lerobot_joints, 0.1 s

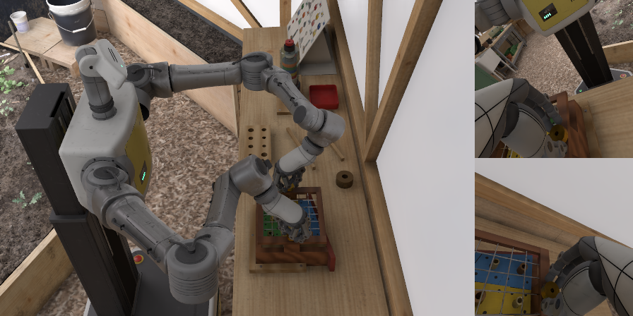R joints 83 71 -84 140 55 -92 116, 563 -233 140, 0 0 -100, 89 -45 0, 23, tips 15 31 134, 26 71 135, 7 70 135, -11 47 60. L joints 88 26 -66 79 127 -95 -85, 565 -49 141, 0 0 -100, 93 36 0, 24, tips 15 -30 134, 26 -71 135, 6 -68 135, -11 -47 60. Torso joints 646. Base. Camera 517 -1118 1268, -7 73 -69, 100 3 -7
{"right_j1.pos": 83.3, "right_j2.pos": 70.7, "right_j3.pos": -84.4, "right_j4.pos": 139.5, "right_j5.pos": 54.9, "right_j6.pos": -92.0, "right_j7.pos": 116.4, "right_grip.pos": 22, "right_thumb_x.pos": 15.4, "right_thumb_y.pos": 31.5, "right_thumb_z.pos": 134.4, "right_index_x.pos": 26.0, "right_index_y.pos": 70.8, "right_index_z.pos": 135.4, "right_middle_x.pos": 6.8, "right_middle_y.pos": 70.1, "right_middle_z.pos": 135.3, "right_ring_x.pos": -10.9, "right_ring_y.pos": 46.7, "right_ring_z.pos": 60.4, "left_j1.pos": 88.4, "left_j2.pos": 25.9, "left_j3.pos": -65.5, "left_j4.pos": 78.9, "left_j5.pos": 126.6, "left_j6.pos": -95.1, "left_j7.pos": -84.7, "left_grip.pos": 23, "left_thumb_x.pos": 15.2, "left_thumb_y.pos": -30.1, "left_thumb_z.pos": 134.5, "left_index_x.pos": 25.7, "left_index_y.pos": -71.5, "left_index_z.pos": 135.4, "left_middle_x.pos": 6.3, "left_middle_y.pos": -68.3, "left_middle_z.pos": 135.4, "left_ring_x.pos": -10.7, "left_ring_y.pos": -47.0, "left_ring_z.pos": 60.3, "t1.pos": 645.7, "forward.pos": 0.0, "left.pos": 0.0, "turn_left.pos": 0.0}

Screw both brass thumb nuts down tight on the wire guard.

{"right_j1.pos": 80.0, "right_j2.pos": 78.0, "right_j3.pos": -84.0, "right_j4.pos": 140.4, "right_j5.pos": 49.4, "right_j6.pos": -73.7, "right_j7.pos": 93.0, "right_grip.pos": 24, "right_thumb_x.pos": 14.9, "right_thumb_y.pos": 29.5, "right_thumb_z.pos": 134.1, "right_index_x.pos": 26.0, "right_index_y.pos": 73.7, "right_index_z.pos": 135.4, "right_middle_x.pos": 6.8, "right_middle_y.pos": 72.5, "right_middle_z.pos": 135.3, "right_ring_x.pos": -10.9, "right_ring_y.pos": 46.7, "right_ring_z.pos": 60.4, "left_j1.pos": 87.2, "left_j2.pos": 33.7, "left_j3.pos": -67.6, "left_j4.pos": 89.8, "left_j5.pos": 124.3, "left_j6.pos": -77.4, "left_j7.pos": -63.6, "left_grip.pos": 24, "left_thumb_x.pos": 15.2, "left_thumb_y.pos": -30.3, "left_thumb_z.pos": 133.9, "left_index_x.pos": 25.7, "left_index_y.pos": -74.5, "left_index_z.pos": 135.4, "left_middle_x.pos": 6.3, "left_middle_y.pos": -71.3, "left_middle_z.pos": 135.4, "left_ring_x.pos": -10.7, "left_ring_y.pos": -47.0, "left_ring_z.pos": 60.4, "t1.pos": 646.9, "forward.pos": 0.0, "left.pos": 0.0, "turn_left.pos": 0.0}
